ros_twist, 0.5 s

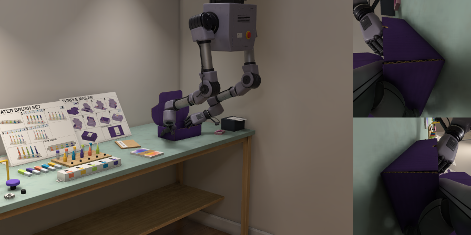R 350 -86 25, 74 -7 -67, 14 99 5, 14, tips 13 33 123, 22 61 124, 5 63 124, -12 64 121, -32 64 109. L 373 136 24, 75 -1 -66, 2 100 1, 12, tips 11 -33 123, 22 -59 124, 5 -61 124, -12 -62 121, -31 -61 109. Base. Camera -1495 2268 693, 63 -76 -19, -77 -64 0

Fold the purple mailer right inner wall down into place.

right_twist: {linear: {x: 0.000, y: 0.000, z: 0.000}, angular: {x: 0.00, y: 0.00, z: 0.00}}
right_gripper: {position: 0.025}
right_thumb: {thumb_x: 0.004, thumb_y: -0.009, thumb_z: 0.002}
right_index: {index_x: 0.001, index_y: 0.008, index_z: 0.004}
right_middle: {middle_x: 0.000, middle_y: 0.003, middle_z: 0.002}
right_ring: {ring_x: 0.000, ring_y: 0.003, ring_z: 0.000}
right_little: {little_x: -0.001, little_y: 0.003, little_z: 0.000}
left_twist: {linear: {x: 0.000, y: 0.000, z: 0.000}, angular: {x: 0.00, y: 0.00, z: 0.00}}
left_gripper: {position: 0.025}
left_thumb: {thumb_x: 0.007, thumb_y: 0.005, thumb_z: 0.002}
left_index: {index_x: 0.001, index_y: -0.007, index_z: 0.001}
left_middle: {middle_x: 0.000, middle_y: -0.005, middle_z: 0.001}
left_ring: {ring_x: -0.001, ring_y: -0.006, ring_z: 0.001}
left_little: {little_x: -0.001, little_y: -0.008, little_z: 0.000}
cmd_vel: {linear: {x: 0.000, y: 0.000}, angular: {z: 0.000}}
